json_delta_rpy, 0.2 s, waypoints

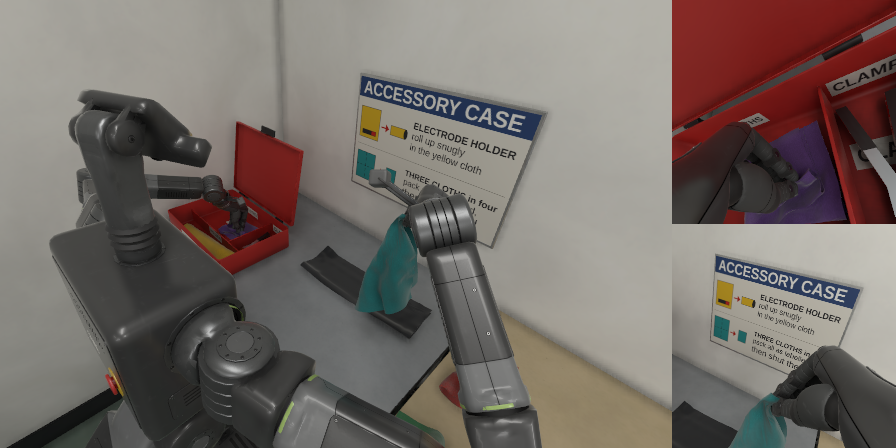R 411 -231 1223, 29 50 -82, 92 7 37, 0, tips 15 45 125, 21 54 127, 4 49 126, -13 47 122, -28 49 109. L 451 464 838, -10 -3 -99, -95 -29 10, 0, tips 15 -39 125, 22 -51 126, 4 -49 125, -13 -47 122, -28 -49 109. Base. Camera -92 -469 1559, 64 54 -55, 67 -74 5

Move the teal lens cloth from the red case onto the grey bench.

{"right": {"position": {"x": -0.1, "y": 0.1, "z": 0.1}, "thumb": {"thumb_x": 3.2, "thumb_y": 23.7, "thumb_z": -9.3}, "index": {"index_x": -1.9, "index_y": -16.5, "index_z": -6.4}, "middle": {"middle_x": 0.6, "middle_y": -7.2, "middle_z": -4.0}, "ring": {"ring_x": 0.0, "ring_y": -0.1, "ring_z": 0.0}, "little": {"little_x": 0.1, "little_y": 0.0, "little_z": 0.0}}, "left": {"position": {"x": -0.3, "y": -1.0, "z": 0.6}, "thumb": {"thumb_x": 2.6, "thumb_y": -24.2, "thumb_z": -9.6}, "index": {"index_x": -2.1, "index_y": 14.4, "index_z": -5.8}, "middle": {"middle_x": 0.5, "middle_y": 6.0, "middle_z": -3.0}, "ring": {"ring_x": 0.0, "ring_y": -0.6, "ring_z": 0.0}, "little": {"little_x": -0.1, "little_y": -0.3, "little_z": 0.0}}}
